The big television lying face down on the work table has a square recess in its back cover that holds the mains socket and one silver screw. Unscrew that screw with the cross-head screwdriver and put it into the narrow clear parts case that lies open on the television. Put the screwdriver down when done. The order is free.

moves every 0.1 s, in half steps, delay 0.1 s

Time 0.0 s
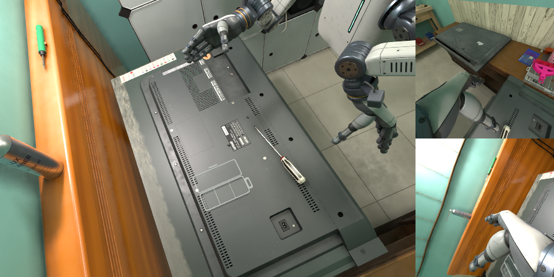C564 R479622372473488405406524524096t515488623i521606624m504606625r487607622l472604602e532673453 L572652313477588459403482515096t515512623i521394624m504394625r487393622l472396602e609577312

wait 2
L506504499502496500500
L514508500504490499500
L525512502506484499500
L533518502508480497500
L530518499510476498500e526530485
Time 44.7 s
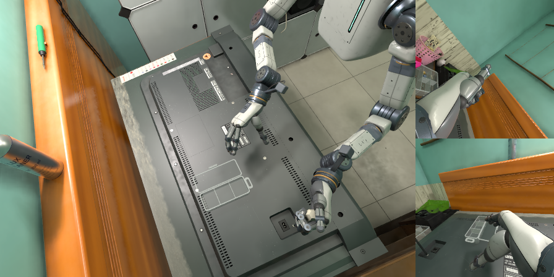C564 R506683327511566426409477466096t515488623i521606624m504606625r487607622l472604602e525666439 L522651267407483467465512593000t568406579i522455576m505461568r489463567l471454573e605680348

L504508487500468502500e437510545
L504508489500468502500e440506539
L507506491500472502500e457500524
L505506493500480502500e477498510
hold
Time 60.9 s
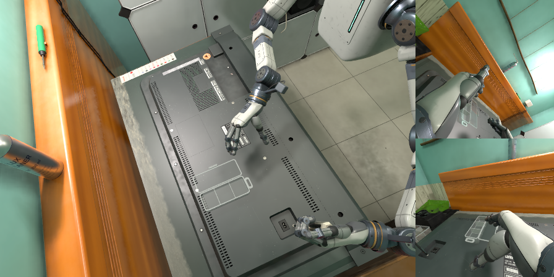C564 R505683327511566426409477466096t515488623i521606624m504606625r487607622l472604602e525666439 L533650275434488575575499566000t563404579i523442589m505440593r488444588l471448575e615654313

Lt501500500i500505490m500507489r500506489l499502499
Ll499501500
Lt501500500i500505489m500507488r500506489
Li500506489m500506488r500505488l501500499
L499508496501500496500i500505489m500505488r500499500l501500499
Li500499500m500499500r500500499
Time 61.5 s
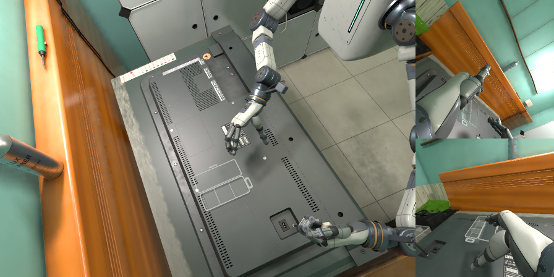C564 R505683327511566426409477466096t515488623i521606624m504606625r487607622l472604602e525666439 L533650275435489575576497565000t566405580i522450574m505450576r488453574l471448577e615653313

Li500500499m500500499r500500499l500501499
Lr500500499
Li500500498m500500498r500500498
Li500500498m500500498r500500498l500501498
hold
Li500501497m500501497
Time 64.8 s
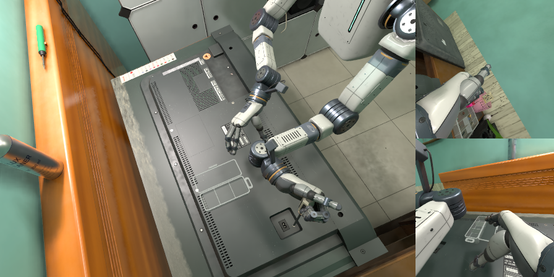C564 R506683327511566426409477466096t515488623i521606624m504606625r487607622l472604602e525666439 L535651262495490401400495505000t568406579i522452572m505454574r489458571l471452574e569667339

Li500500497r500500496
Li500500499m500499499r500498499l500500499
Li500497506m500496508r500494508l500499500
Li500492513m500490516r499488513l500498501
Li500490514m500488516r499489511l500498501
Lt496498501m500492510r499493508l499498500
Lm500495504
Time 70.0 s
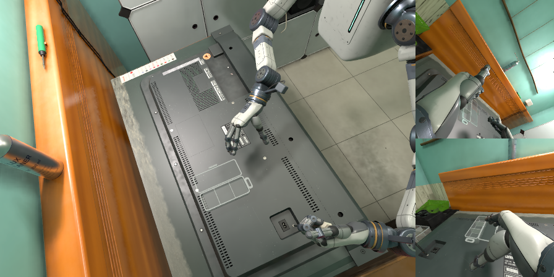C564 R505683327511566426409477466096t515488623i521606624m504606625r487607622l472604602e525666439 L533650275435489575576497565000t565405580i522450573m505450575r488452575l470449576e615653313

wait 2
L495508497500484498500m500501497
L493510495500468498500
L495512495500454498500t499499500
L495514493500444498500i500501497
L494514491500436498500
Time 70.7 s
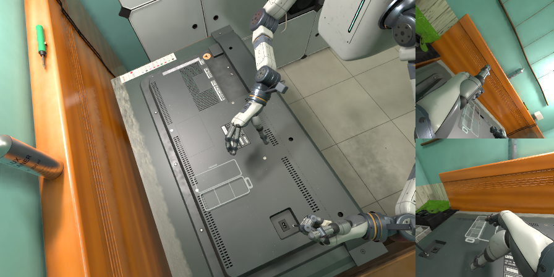C564 R506683327511566426409477466096t515488623i521606624m504606625r487607622l472604602e525666439 L531650274418489557557497582000t566405579i522451573m505451574r488452575l470450576e626660322

L496514489500434498500m500500497
L498514488500436500500r500501497l500501498
L500510490498438502500m500500496
L500510490498440502500e514482489
L502510487498438502500e481520507
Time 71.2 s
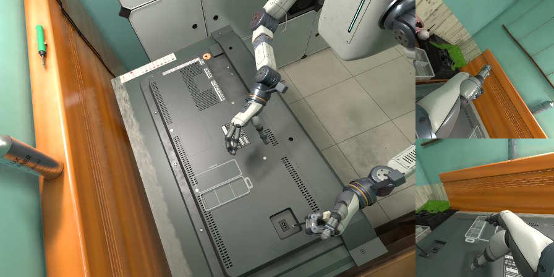C564 R506683327511566426409477466096t515488623i521606624m504606625r487607622l472604602e525666439 L529650271401489505506496600000t567405579i522452573m505452574r488453575l471451575e636656325

L504512485498424500500e438574539
L504514485498412500500m500500496e393604561
L502514486498404500500r500500497l500501499e357594563
L502514487498402500500e333566557
L503514491500408500500r500500497e335532545
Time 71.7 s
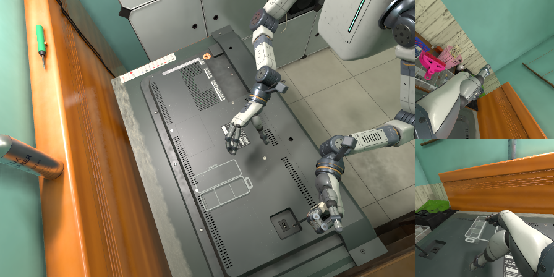C564 R506683327511566426409477466096t515488623i521606624m504606625r487607622l472604602e525666439 L531651265423489437437496578000t567406579i522452573m505452574r488454574l471452575e607675336

L503514493498412502500m500500496l500501498e343502531
L503512495496422501500i500500496r500500497e363478516
L503512495498430500500
L506512497498444500500r500500497
L504512499498458500500e435460489
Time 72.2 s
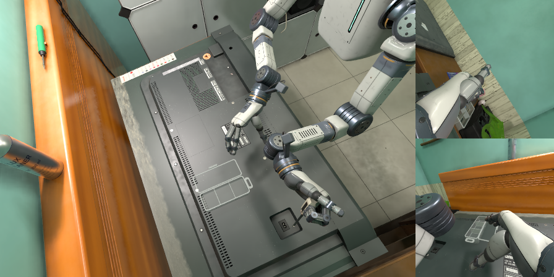C564 R506683327511566426409477466096t515488623i521606624m504606625r487607622l472604602e525666439 L534651262482490402402496519000t567406579i522453573m505453573r488455574l471453574e573670340

L504512501498474500500
hold
Lr500500497
hold
hold
L500512500i500499500m500499501r500499501
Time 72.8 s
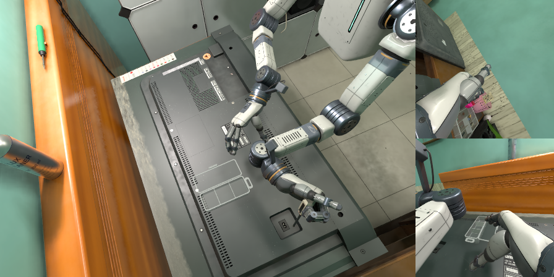C564 R506683327511566426409477466096t515488623i521606624m504606625r487607622l472604602e525666439 L535651262496490401400495505000t567406579i522453573m505453573r488455573l471453574e569667338

Li500496507m500496509r500497506l500498501
Li500491513m500491513r500491512
L502510502i500492510m500489515r500492509l500497501
Lt497498500i500494508m500492510r500494507l499497500
Lt497498500i500496504r500497504
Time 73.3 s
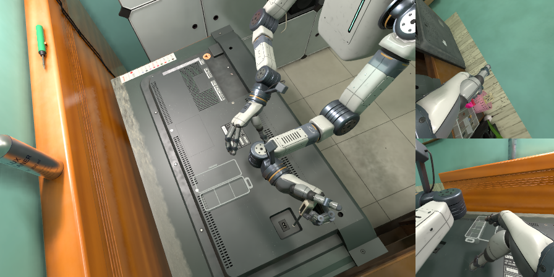C564 R506683327511566426409477466096t515488623i521606624m504606625r487607622l472604602e525666439 L535652262496491401400495504000t567405579i522444586m505442591r488446585l471449576e569667338

Lt496498500m500498502
hold
Lt496498500m500499501
L500508500
L500508500498500498500t497499501
L500508500498508498500l499500499
L498508502498516498500
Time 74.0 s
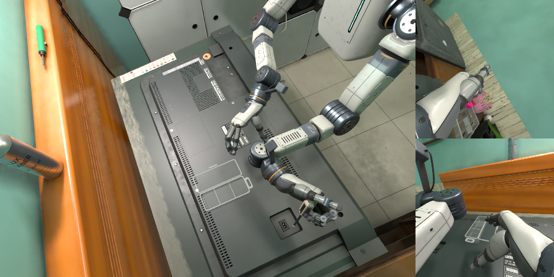C564 R506683327511566426409477466096t515488623i521606624m504606625r487607622l472604602e525666439 L535652262494491401400495507000t565405580i522441588m505440593r488445588l470448576e570667339

L498508502498526500500t497498500
L498510502498536500500l500501498
L498510502498544498500
L496510503500548498500t496498499e590526493
L496512503500554500500
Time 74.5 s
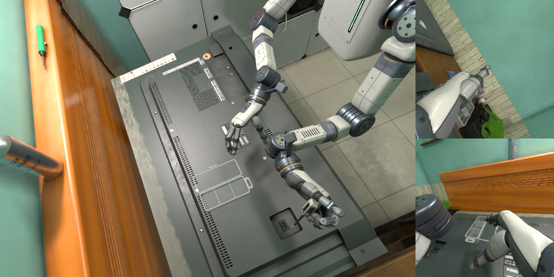C564 R506683327511566426409477466096t515488623i521606624m504606625r487607622l472604602e525666439 L533651263460490409409495541000t565405580i522441588m505440593r488445588l470449576e587675339

L497512505500560500500t496498499
L497510507500566500500l500501498
L497510507500568500500
L497510507502572500500t497498500l500502497
L499508506504572501500
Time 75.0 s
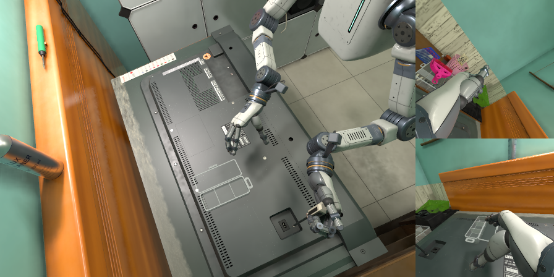C564 R506683327511566426409477466096t515488623i521606624m504606625r487607622l472604602e525666439 L530651265415490449449498586000t563404580i522441588m505440593r488445588l469448577e619671332

L499508508504572501500t497498500l500503497
L501508508504572501500t498498500l500502497
L503508506504570501500t499499500l500502497
L505508505506564499500l500502497
L507510505506562497500t498499500l500502496e486510498
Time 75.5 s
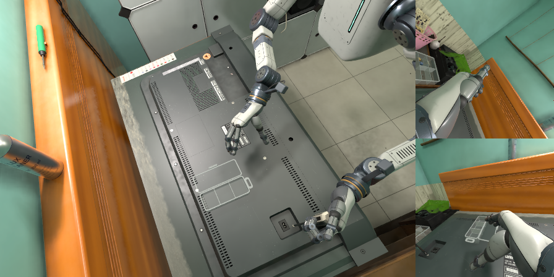C564 R505683327511566426409477466096t515488623i521606624m504606625r487607622l472604602e525666439 L529650270401489510511497599000t564404580i522441588m505440593r488445588l469449577e634659327

L507510503506562497500l500503496e465512488
L508510501506558497500l500503495e458496471
L508510501506556497500l500504495e456480457
L506510501506550499500l500504496e455474453
L506510501506544497500t498499499l499504496e452472456
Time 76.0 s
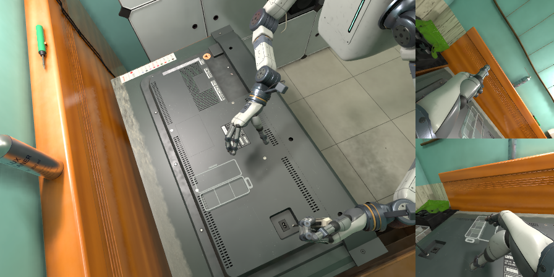C564 R506683327511566426409477466096t515488623i521606624m504606625r487607622l472604602e525666439 L531649274420489559560498580000t564404580i522441588m505440593r488445588l471449576e624657319

L508510499505536495500l497504496e455474463
L506510497503528495500l496502497e458476471
L503508495502516498500l496501497e473484482
Lt500500501l496500497
Ll496500497
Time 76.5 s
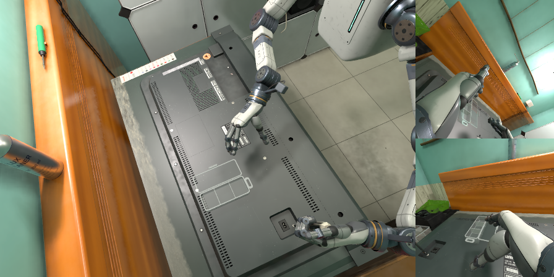C564 R505683327511566426409477466096t515488623i521606624m504606625r487607622l472604602e525666439 L532649275434489575575498566000t563403579i522441588m505440593r488445588l471452575e616653313

Ll496499498
L500508498501500496500i500503495m500503495r500503495l497499497
Lt499500500i500506490m500507489r500505489l499498499
Li500506490m500507488r500506489
Li500506489m500506488r500506488l499499499
Li500505489m500506487r500505488l500500499
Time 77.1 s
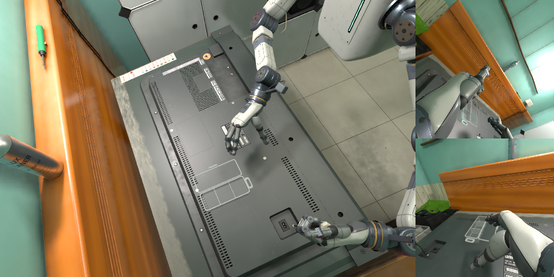C564 R506683327511566426409477466096t515488623i521606624m504606625r487607622l472604602e525666439 L533649275435489575576497565000t564404580i522448576m505448579r488451576l471450576e616653312

Li501500500m500499500r500499500
Li500500499m500500499r500500499
Li500500499m500500499l500501499
Li500500498m500500498r500500498
L499508496i500500498m500500498r500500498l500501498
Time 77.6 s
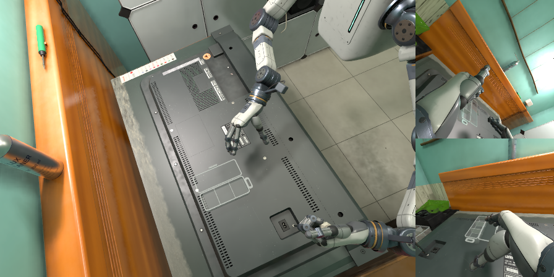C564 R505683327511566426409477466096t515488623i521606624m504606625r487607622l472604602e525666439 L533650275435489575576497565000t564405580i523450574m505450575r488452575l471450575e616653312

Lm500500498
Li500501497m500501497r500501497l500501498
hold
hold
L497510496502486498500i500501497m500501497e517518515
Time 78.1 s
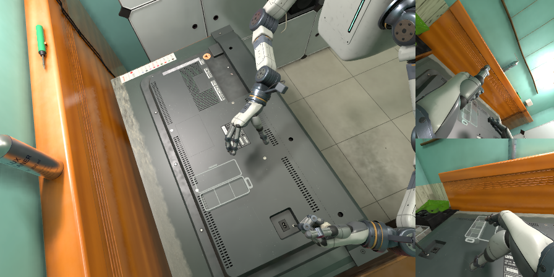C564 R505683327511566426409477466096t515488623i521606624m504606625r487607622l472604602e525666439 L533650275435489575576497565000t564405580i522451573m505450575r488453574l471451575e615653312

L495510495502470498500e535536537
L493512495499454496500
L493512493500442498500m500500497r500501497
L494514491500438498500i500500497e558524553
L496514490500434500500m500500497l500501498e552510542
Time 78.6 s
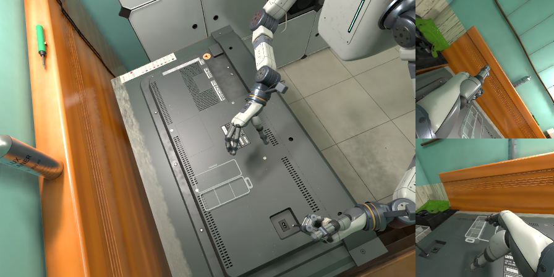C564 R506683327511566426409477466096t515488623i521606624m504606625r487607622l472604602e525666439 L530650273410490542542497591000t564405580i522452572m505452574r488454573l471452574e628661324

L498512490500436500500i500500497m500500497
L500510488500436502500i500500497m500500497r500500497
L500510488498438502500t500499500m500500496e507488495
L502510489498434502500i500500497r500500497l500501499e476530514
L504512485498420500500t499499500m500500496r500500497e431576538
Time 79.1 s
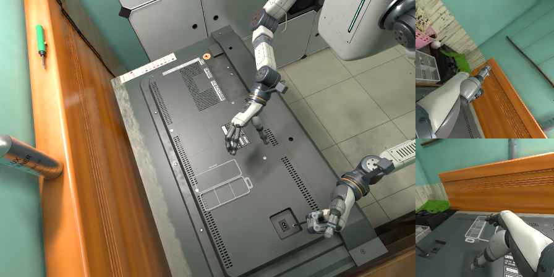C564 R506683327511566426409477466096t515488623i521606624m504606625r487607622l472604602e525666439 L529650269401489493493497600000t567406580i522454572m505454572r488456572l471453574e635657325

L503514483500408500500i500500497r500500497e386598554
L502512486500402502500r500500497l500500498e350590560
L502512487498406502500i500500496l500500498
L503512491498408500500r500500497
L503512493498412500500m500499496l500500499
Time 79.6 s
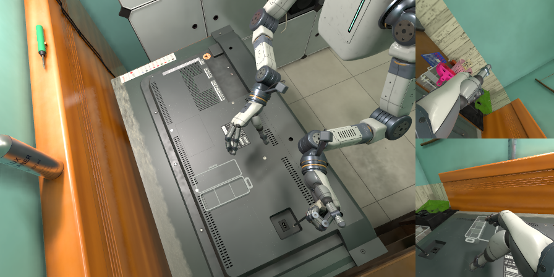C564 R506683327511566426409477466096t515488623i521606624m504606625r487607622l472604602e525666439 L532651263444490418418496557000t568406580i522455571m505455572r488457571l471455573e597676338

L503510495496424501500r500500497
L504510497496434501500
L504510499496448503500m500499496r500500497l500501499
L504510499496460503500
L504510499498476500500
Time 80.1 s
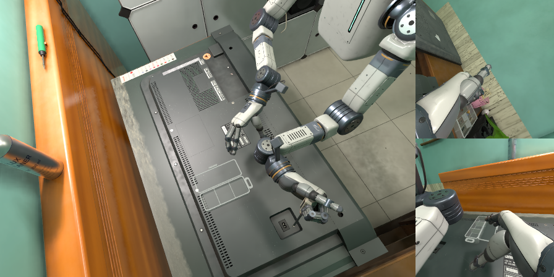C564 R506683327511566426409477466096t515488623i521606624m504606625r487607622l472604602e525666439 L535651262492490401400496508000t568406580i522455571m505455572r488458570l471455572e570668340

L502510500498490500500m500499496r500500497l500500498
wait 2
Lt498499500
Li500497502m500498503r500498503l500499500
Li500492512m500494511r500493511l500497502
Lt497498500i500489515m500488516r499488513l499495503
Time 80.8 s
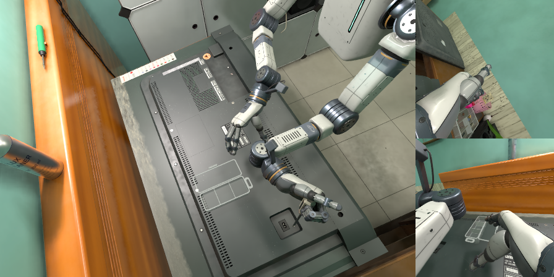C564 R506683327511566426409477466096t515488623i521606624m504606625r487607622l472604602e525666439 L535651261495490401400496505000t568406580i522453576m505454576r489456575l472454573e569667340

Lt496498500i501490511m500486514r499489513l499495503
Li500494506m500491510r499493508l499496501
Lt496498500i500496503m500496506l500497500
Lt496498500m500499503l500498500
Lt496498500
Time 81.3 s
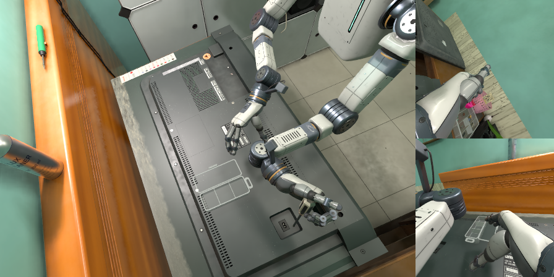C564 R506683327511566426409477466096t515488623i521606624m504606625r487607622l472604602e525666439 L535651262496491400400496504000t566405580i522442588m505440593r488445588l471448576e569667340

Lt495498500
Ll500500499
hold
Lt497498500
L500506500496500501500l499501499
L498506500496510501500e520512497
L498508502498520498500t498499500
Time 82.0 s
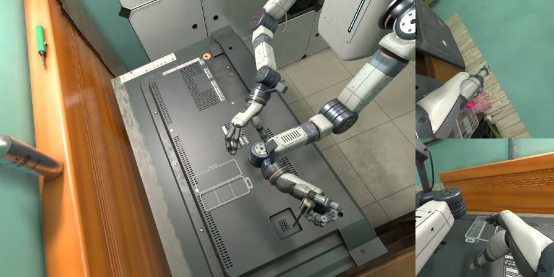C564 R506683327511566426409477466096t515488623i521606624m504606625r487607622l472604602e525666439 L535651262493490401400495507000t563404580i522441588m505440593r488445588l470448576e570668339

L498510502498528498500l500501499
L496510501498536500500t499499500
L496510503498544500500
L498510502500550500500l501502499e592526494
L497510505500554500500
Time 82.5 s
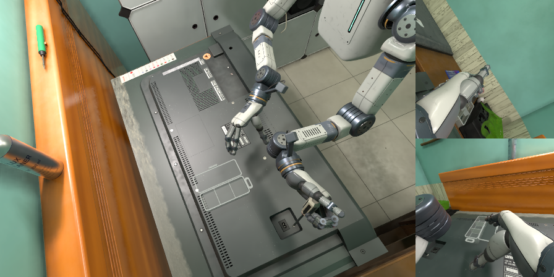C564 R506683327511566426409477466096t515488623i521606624m504606625r487607622l472604602e525666439 L533651263463490408408496538000t565405580i522441588m505440593r488444588l470448576e583674340

L495512505498562500500
L497510505500566500500
L499510504500568502500t497499500
L499508506500570502500
L499508508502574500500l499501498
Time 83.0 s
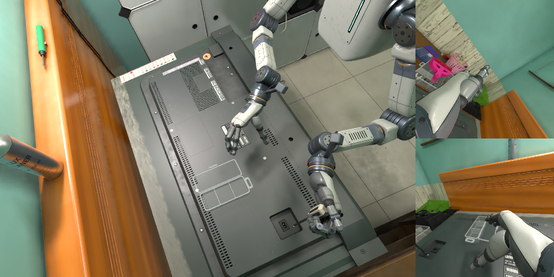C564 R506683327511566426409477466096t515488623i521606624m504606625r487607622l472604602e525666439 L530651266414490450450496587000t563404580i522441589m505440593r488444588l471449577e619671333

L501508508502574500500l499501497
L501506508504572501500
L503508506506570499500l500501496
L505510505506570497500t499499500l500502496
L509510503506566497500
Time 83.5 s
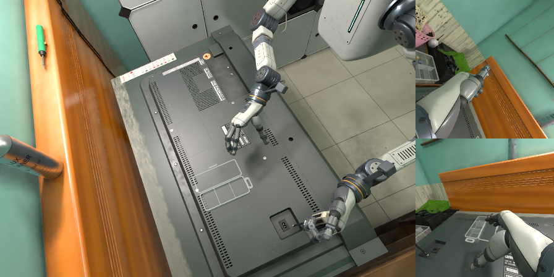C564 R506683327511566426409477466096t515488623i521606624m504606625r487607622l472604602e525666439 L529650271402490515516497599000t564404580i522441589m505440593r488444588l470449576e634659326

L508508501504562499500l500501497
L508508501504558499500l500501497
L508508501506552497500l500502496e451488462
L508508501506546497500l500502496e445488465
L506508499504542497500l500503496e443482465
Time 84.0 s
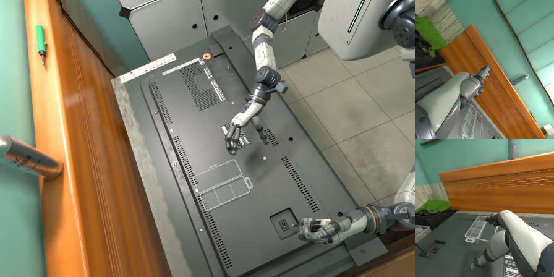C564 R506683327511566426409477466096t515488623i521606624m504606625r487607622l472604602e525666439 L531649274422489562562498578000t565405580i522441589m505440593r488444588l469448576e623657318

L504510499503532495500l500503496e452480468
L504508497503522495500l500503496
L504508497503512495500l500504496
hold
Ll499504497
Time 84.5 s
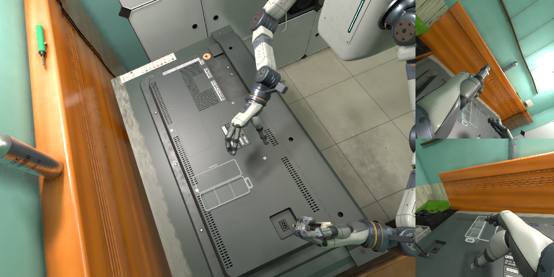C564 R505683327511566426409477466096t515488623i521606624m504606625r487607622l472604602e525666439 L533649275435489575575498566000t565404580i522441589m505440593r488444588l470449575e615654313

Lt498499499l497503497
Lt499499500i500506490m500506489r500506489l498501498
Ll499500499
Lt500500501i500506489m500506488r500506489l499500500
Lt499500500i500505489m500506488r500505488
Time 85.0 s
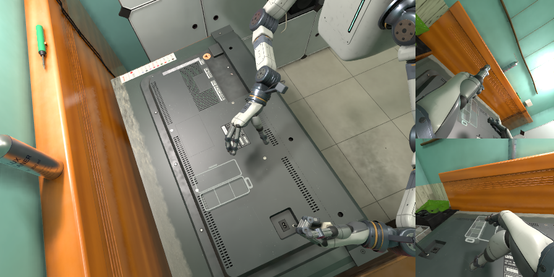C564 R506683327511566426409477466096t515488623i521606624m504606625r487607622l472604602e525666439 L533649274435489575575497566000t566405580i522447578m505446581r488450577l471448576e615653313

Li500504491m500505490r501500500
Li501500500m501500500r500500499
Li500500499m500500499r500500499l500501499
hold
Ll500501498
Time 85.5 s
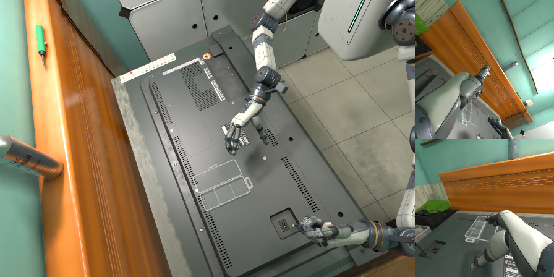C564 R505683327511566426409477466096t515488623i521606624m504606625r487607622l472604602e525666439 L533649275435489575576497565000t565405580i523450573m505450575r488452576l471449576e615653313

Lm500500498
hold
Li500501497m500501497r500501497
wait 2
L495510497500486498500m500501497
L493512495500470498500
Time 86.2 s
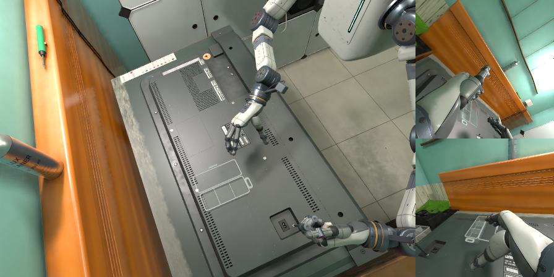C564 R505683327511566426409477466096t515488623i521606624m504606625r487607622l472604602e525666439 L533649275435489575576497565000t565405580i522450572m505450574r488452575l471449576e615653313

L495512495501454496500
L495514493501442496500
L495514493500438498500
L496514490500438500500m500500497
L498512488500438500500i500500497r500501497
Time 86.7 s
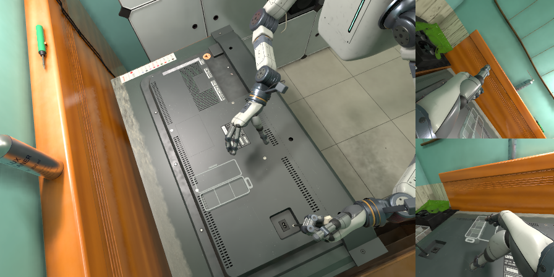C564 R506683327511566426409477466096t515488623i521606624m504606625r487607622l472604602e525666439 L530649273408490537538496593000t565405580i522451572m505451573r488453575l471449575e631661326

L500510488498440502500l500501499
L500510490496440503500m500500497e514478487
L500510490498438502500e486512500
L504510485498426502500i500500497r500501497l500501499e443570534
L503512483498412502500m500500496e396604558
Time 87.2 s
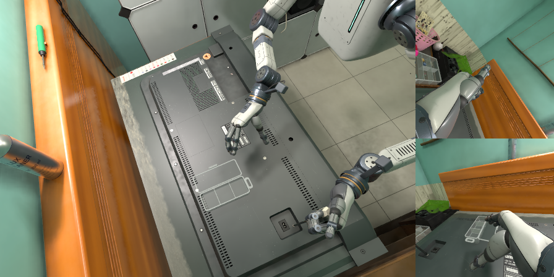C564 R506683327511566426409477466096t515488623i521606624m504606625r487607622l472604602e525666439 L529650269402489483484496599000t566405580i522452572m505452573r488454574l471450575e631661326

L502512486500406500500e359598563
L500512488498404500500i501500496l500501499e336572559
L503512491498406502500e334538547
L503512493498410502500m500500496r500500497
L503510495498422500500l500501499
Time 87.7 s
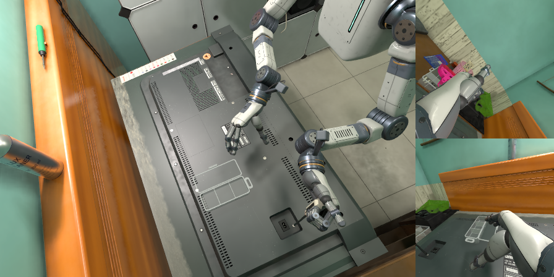C564 R506683327511566426409477466096t515488623i521606624m504606625r487607622l472604602e525666439 L532651263446490416416496554000t567406580i523453572m505453573r488455574l471452574e591676339

L504510497496432501500
L506508497496442501500r500500497
L506508497498454500500l500501499
L504508499498472500500
hold
